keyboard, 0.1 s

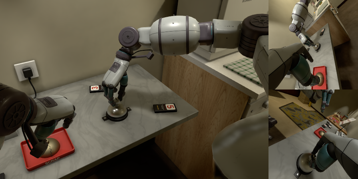R -63 562 710, 2 100 0, -66 1 -75, 8, tips 21 37 153, 24 77 154, 9 54 80. L -207 452 421, -24 95 21, -51 6 -86, 38, tips 22 -18 153, 22 -99 155, 8 -54 93. Camera 640, 1 58 81, 100 -2 0

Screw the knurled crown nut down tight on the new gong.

R> w1 e8 x8 L> x1
